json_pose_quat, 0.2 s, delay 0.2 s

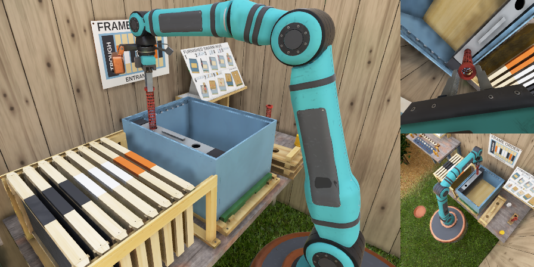R 797 -54 448, 2 1 -100, -79 61 -1, 38. Base. Camera 95 644 716, 50 -75 -44, -83 -55 -1
{"arm": {"position": [0.797, -0.054, 0.448], "rotation": [0.011, -0.440, 0.898, -0.001], "gripper": 0.038}, "base": [0.000, 0.000, 0.000]}

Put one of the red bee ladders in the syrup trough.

{"arm": {"position": [0.797, -0.055, 0.352], "gripper": 0.035}}
